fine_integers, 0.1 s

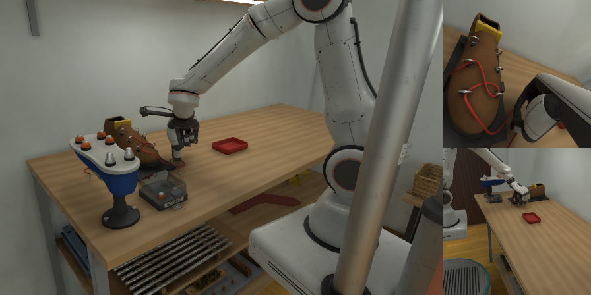R 605 158 10, 0 0 -100, 90 -44 0, 0, tips 24 58 155, 26 75 158, 9 64 92, -14 60 82, -31 59 74. Base. Camera -253 597 445, 75 -55 -37, -58 -82 4
60483,15835,1021,-26612,-16669,37,0,2397,5781,15510,2634,7464,15762,950,6356,9162,-1399,5987,8153,-3076,5866,7378,0,0,0

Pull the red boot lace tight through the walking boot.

60739,15802,816,-26638,-16696,-27,0,2493,6252,15266,2727,6982,15488,941,6291,9200,-1415,6018,8145,-3005,5840,7415,4,20,0
